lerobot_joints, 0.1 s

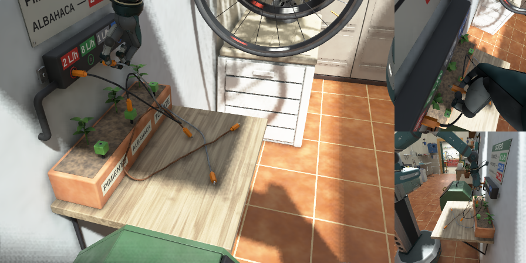R joints -7 54 74 42 109, 719 106 259, 27 60 -75, -6 -77 -64, 1, tips 18 34 107, 19 55 108, 7 45 63. Torso joints 815. Base. Camera 218 724 619, 34 -74 -58, -91 -41 -2
{"j1.pos": -6.8, "j2.pos": 53.5, "j3.pos": 73.8, "j4.pos": 42.3, "j5.pos": 109.4, "grip.pos": 1, "thumb_x.pos": 17.9, "thumb_y.pos": 33.9, "thumb_z.pos": 106.7, "index_x.pos": 18.7, "index_y.pos": 55.1, "index_z.pos": 107.8, "middle_x.pos": 6.8, "middle_y.pos": 44.9, "middle_z.pos": 62.6, "t1.pos": 815.5, "forward.pos": 0.0, "left.pos": 0.0, "turn_left.pos": 0.0}

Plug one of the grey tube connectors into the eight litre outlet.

{"j1.pos": -6.9, "j2.pos": 54.7, "j3.pos": 71.6, "j4.pos": 43.2, "j5.pos": 109.5, "grip.pos": 1, "thumb_x.pos": 19.2, "thumb_y.pos": 46.9, "thumb_z.pos": 99.7, "index_x.pos": 21.1, "index_y.pos": 43.4, "index_z.pos": 101.2, "middle_x.pos": 6.8, "middle_y.pos": 44.7, "middle_z.pos": 63.2, "t1.pos": 815.5, "forward.pos": 0.0, "left.pos": 0.0, "turn_left.pos": 0.0}
